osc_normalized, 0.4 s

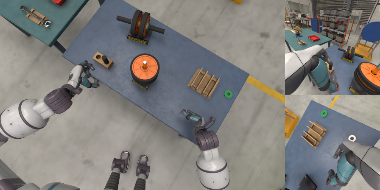R 550 -257 135, 50 72 -48, 12 -60 -79, 30, tips 24 24 135, 24 93 137, 8 55 93. L 614 264 300, 33 -51 -79, -84 -54 0, 29, tips 24 -24 133, 24 -92 135, 8 -54 93. Camera 408 -39 1154, 18 5 -98, 21 -98 -1

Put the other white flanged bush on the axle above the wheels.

[-0.195, -0.331, -0.193, -0.434, -0.063, 0.102, 0.52, 0.007, -0.005, -0.001, 0.000, 0.000, 0.000, 0.000, 0.000, 0.000, 0.000, 0.000, 0.000, 0.000, 0.000, 0.000, 0.50, 0.000, 0.000, 0.000, 0.000, 0.000, 0.000, 0.000, 0.000, 0.000]
